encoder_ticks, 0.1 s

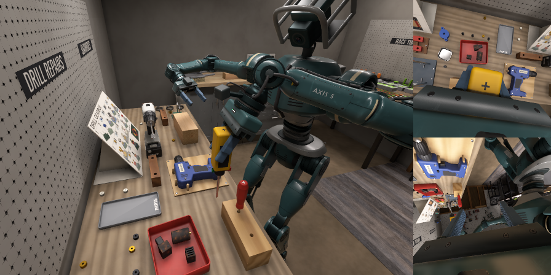R joints 79 84 -80 102 149 -84 -87, 357 -288 269, -17 85 -50, -98 -20 -1, 78. L joints 100 40 -82 93 83 -78 33, 578 154 316, 46 -18 -87, -36 -93 0, 42. Torso joints 426. Base. Camera 844 475 592, -51 -70 -50, -82 57 3
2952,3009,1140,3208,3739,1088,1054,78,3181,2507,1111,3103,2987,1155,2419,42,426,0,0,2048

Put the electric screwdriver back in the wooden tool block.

2951,3010,1139,3209,3739,1088,1053,78,3179,2603,1108,3170,2999,1155,2406,32,426,0,0,2048
